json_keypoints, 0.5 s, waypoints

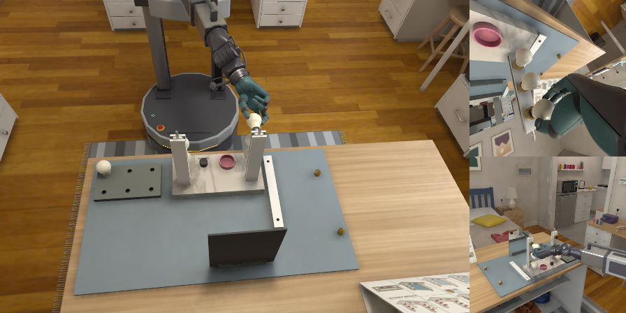R 786 269 237, 99 2 10, 5 77 -64, 36, tips 16 18 122, 24 69 123, 6 69 123, -8 28 64, -17 31 56. Base. Camera 1414 148 973, -56 6 -83, 4 100 5
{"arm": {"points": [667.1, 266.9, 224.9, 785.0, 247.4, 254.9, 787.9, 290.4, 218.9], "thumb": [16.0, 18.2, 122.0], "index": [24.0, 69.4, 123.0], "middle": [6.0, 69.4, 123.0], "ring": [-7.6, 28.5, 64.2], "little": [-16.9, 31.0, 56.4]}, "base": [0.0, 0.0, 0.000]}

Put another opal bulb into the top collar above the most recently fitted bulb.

{"arm": {"points": [683.1, 267.8, 231.9, 802.2, 253.6, 252.9, 803.5, 285.1, 226.2], "thumb": [16.0, 42.2, 115.0], "index": [22.4, 59.1, 120.5], "middle": [6.2, 58.2, 119.3], "ring": [-7.7, 28.4, 63.4], "little": [-16.4, 31.0, 57.3]}, "base": [-0.3, -0.4, 0.000]}
